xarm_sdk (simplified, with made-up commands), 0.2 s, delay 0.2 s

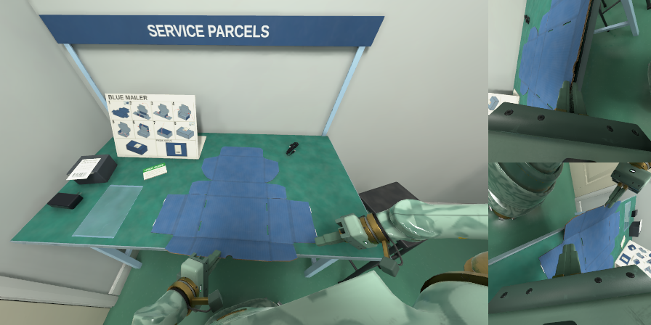R 234 -274 93, 21 67 -71, 22 68 70, 0. L 290 23 39, 59 -56 -59, -59 20 -78, 4. Base. Head -15 46. Camera 138 -21 586, 67 -18 -72, -26 -96 0
right.set_servo_cartesian([234.1, -274.1, 93.5, 135.3, -0.4, 162.4])
right.set_gripper_position(0)
left.set_servo_cartesian([289.7, 23.3, 39.4, -126.9, -12.3, -124.6])
left.set_gripper_position(28)
base.move(0.0, 0.0, 0.0)
head.move(-15.4, 46.2)

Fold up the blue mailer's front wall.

right.set_servo_cartesian([224.7, -268.0, 87.4, 135.4, -0.5, 162.3])
left.set_servo_cartesian([301.4, 20.8, 42.5, -145.6, -17.1, -119.9])
left.set_gripper_position(0)
